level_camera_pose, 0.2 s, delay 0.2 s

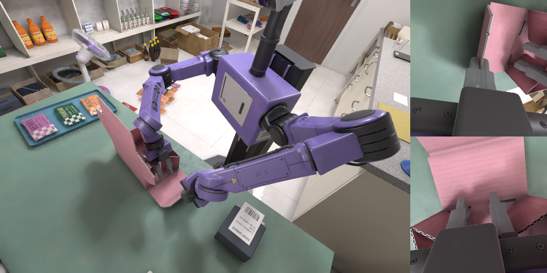R -65 655 381, 29 91 -31, -73 0 -69, 32. L 20 623 290, -29 91 30, -63 -42 66, 2. Base. Camera 1502, 10 74 66, 99 -14 0
R484664345529591469427500431032 L505656322471591530437458566002 B500500500

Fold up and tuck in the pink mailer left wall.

R478672352529591469427500431032 L505656322472591529437459566000
